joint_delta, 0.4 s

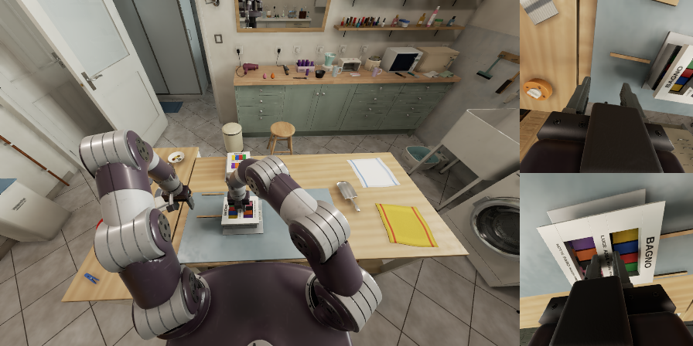R joints -35 46 29 70 0 35 -145, 436 78 103, 0 0 -100, 0 100 0, 24. L joints 20 33 15 105 0 28 -20, 419 321 173, 0 0 -100, 1 -100 0, 56. Torso joints 785. Base. Camera 16 -2 857, 65 -2 -76, -3 -100 0

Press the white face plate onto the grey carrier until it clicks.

R501498505505500490499489 L500500499500500502500500 T499 B500500500
